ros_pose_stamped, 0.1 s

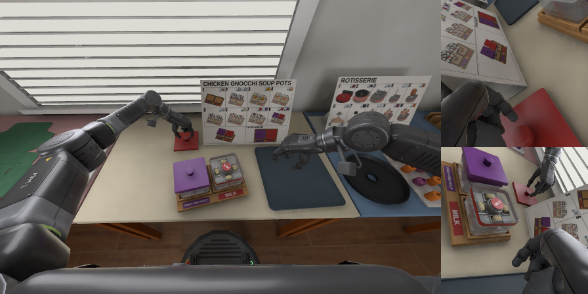R 346 -223 161, 0 0 -100, 50 87 0, 31, tips 15 15 125, 15 78 125, 7 44 74, -10 40 66, -21 39 60. L 581 169 43, -1 0 -100, -7 100 0, 26, tips 15 -18 124, 15 -75 125, 6 -43 74, -10 -41 66, -21 -39 59. Base. Head -1 50. Camera 85 -2 587, 62 -1 -79, -1 -100 0
right_pose: {position: {x: 0.3457, y: -0.2225, z: 0.1612}, orientation: {x: 0.259, y: 0.966, z: 0.002, w: 0.001}}
right_gripper: {position: 0.0308}
right_thumb: {thumb_x: 0.0150, thumb_y: 0.0152, thumb_z: 0.1246}
right_index: {index_x: 0.0153, index_y: 0.0780, index_z: 0.1253}
right_middle: {middle_x: 0.0066, middle_y: 0.0439, middle_z: 0.0738}
right_ring: {ring_x: -0.0101, ring_y: 0.0402, ring_z: 0.0657}
right_little: {little_x: -0.0214, little_y: 0.0391, little_z: 0.0596}
left_pose: {position: {x: 0.5815, y: 0.1692, z: 0.0430}, orientation: {x: 0.037, y: -0.999, z: 0.000, w: 0.004}}
left_gripper: {position: 0.0261}
left_thumb: {thumb_x: 0.0153, thumb_y: -0.0181, thumb_z: 0.1239}
left_index: {index_x: 0.0154, index_y: -0.0749, index_z: 0.1253}
left_middle: {middle_x: 0.0060, middle_y: -0.0435, middle_z: 0.0739}
left_ring: {ring_x: -0.0096, ring_y: -0.0406, ring_z: 0.0658}
left_little: {little_x: -0.0214, little_y: -0.0391, little_z: 0.0594}
base: {forward: 0.0000, left: 0.0000, turn_left: 0.000}
head: {pan: -0.010, tilt: 0.873}

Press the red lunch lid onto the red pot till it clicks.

right_pose: {position: {x: 0.3457, y: -0.2224, z: 0.1613}, orientation: {x: 0.259, y: 0.966, z: 0.002, w: 0.001}}
right_gripper: {position: 0.0310}
right_thumb: {thumb_x: 0.0152, thumb_y: 0.0147, thumb_z: 0.1246}
right_index: {index_x: 0.0153, index_y: 0.0775, index_z: 0.1253}
right_middle: {middle_x: 0.0066, middle_y: 0.0439, middle_z: 0.0739}
right_ring: {ring_x: -0.0101, ring_y: 0.0401, ring_z: 0.0653}
right_little: {little_x: -0.0211, little_y: 0.0391, little_z: 0.0589}
left_pose: {position: {x: 0.5822, y: 0.1690, z: 0.0284}, orientation: {x: 0.038, y: -0.999, z: 0.000, w: 0.002}}
left_thumb: {thumb_x: 0.0151, thumb_y: -0.0175, thumb_z: 0.1239}
left_index: {index_x: 0.0154, index_y: -0.0743, index_z: 0.1252}
left_middle: {middle_x: 0.0059, middle_y: -0.0437, middle_z: 0.0739}
left_ring: {ring_x: -0.0096, ring_y: -0.0404, ring_z: 0.0655}
left_little: {little_x: -0.0214, little_y: -0.0392, little_z: 0.0591}
base: {forward: -0.0001, left: 0.0000, turn_left: 0.000}
